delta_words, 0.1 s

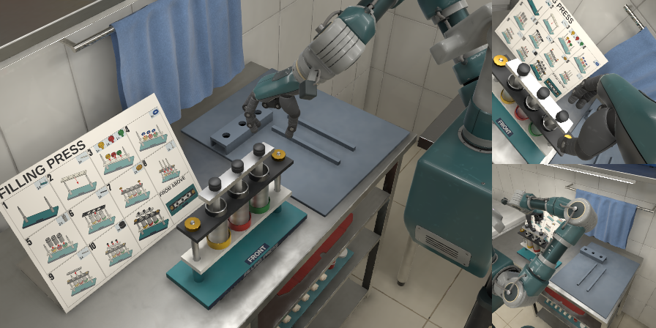R 41 702 853, -1 100 0, -93 -1 36, 52, tips 14 13 124, 24 80 125, 6 80 125, -10 41 62, -21 40 55. Base. Camera 1036, -1 68 73, 100 1 0

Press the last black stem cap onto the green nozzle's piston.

R right 18 up 23 near 12 tipaway 0 open 10t500496500i500505500m500505500r499501502l500500501 B500500500
